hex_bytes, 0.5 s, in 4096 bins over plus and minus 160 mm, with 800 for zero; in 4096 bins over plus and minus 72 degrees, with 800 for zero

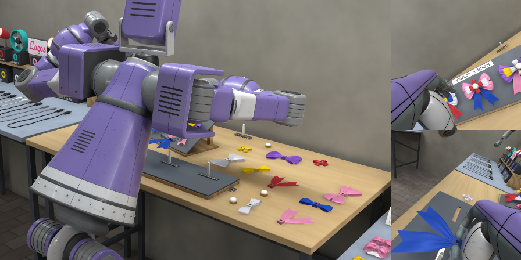R -68 602 1669, -14 97 -18, -78 0 62, 5, tips 17 31 107, 18 60 108, 7 44 72, -10 40 64. L -249 440 1902, 0 100 0, -62 0 -79, 96, tips 15 12 123, 21 -106 124, 4 -106 125, -13 -107 122. Base. Camera 690, 1 32 95, 100 -3 0

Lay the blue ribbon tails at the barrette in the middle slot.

8747698FF800800800F37800800800800800800800800800800800800800800800800800800000800800800800800800800800800800800800800800800
